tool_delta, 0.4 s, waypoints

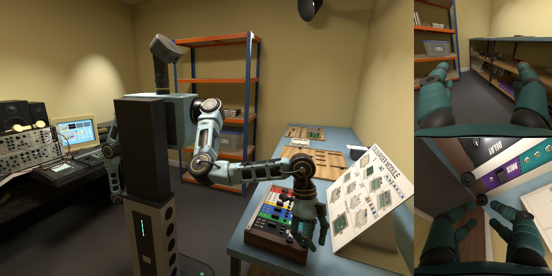R 291 460 494, 14 97 -21, 85 -1 53, 23, tips 19 -20 131, 19 20 131, -19 19 131, -19 -19 131. L -366 669 1218, 85 -10 51, 51 -4 -86, 112, tips 19 66 131, 19 -66 131, -19 -66 131, -19 66 131. Base. Camera 1401, -1 28 96, 100 2 0

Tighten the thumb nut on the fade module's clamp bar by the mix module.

R508514498470500386501i500500500m500499500r500500500 L500500500 B500500500
